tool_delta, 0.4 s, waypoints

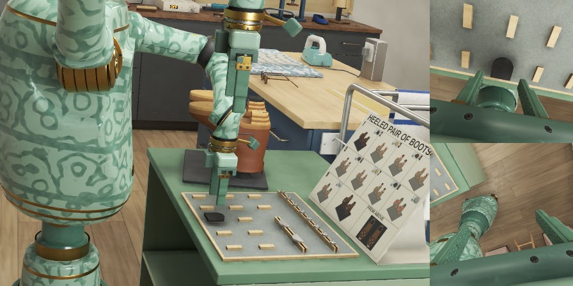R 63 270 1214, 0 100 0, 8 0 -100, 110. L 69 622 1666, -1 100 2, 26 2 -97, 57. Base. Camera 702, 3 28 96, 99 -10 0

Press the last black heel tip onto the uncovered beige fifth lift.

R500500500 L500501520499500499500 B500500500
